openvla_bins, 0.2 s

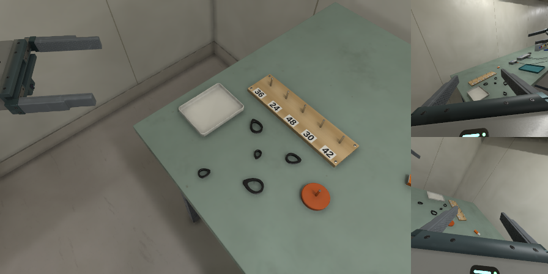R 265 195 250, 14 -81 57, 87 -17 -46, 128. L -212 -125 531, 99 -8 7, 10 87 -49, 128. Camera 619, -5 -52 -85

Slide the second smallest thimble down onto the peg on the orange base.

128 128 128 128 128 128 255 153 150 132 125 113 133 229
